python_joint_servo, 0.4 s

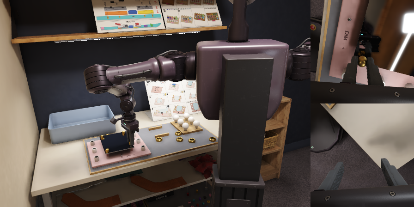R joints 95 38 -110 109 -73 -1 79, 427 -139 921, 0 0 -100, 99 -14 0, 69. L joints 94 118 -122 120 -66 -16 40, 209 471 854, 0 0 -100, 77 64 0, 17. Torso joints 773. Base. Camera -868 169 1459, 93 14 -34, 14 -99 -4
right.servo_j([1.665, 0.655, -1.918, 1.906, -1.270, -0.023, 1.378])
right.gripper.move(0.069)
left.servo_j([1.642, 2.055, -2.126, 2.095, -1.153, -0.272, 0.692])
left.gripper.move(0.017)
torso.move(0.773)
base.move(0.000, 0.000, 0.000)

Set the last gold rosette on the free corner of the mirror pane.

right.servo_j([1.666, 0.655, -1.917, 1.907, -1.272, -0.021, 1.378])
left.servo_j([1.579, 2.029, -2.114, 2.089, -1.095, -0.263, 0.319])
left.gripper.move(0.000)
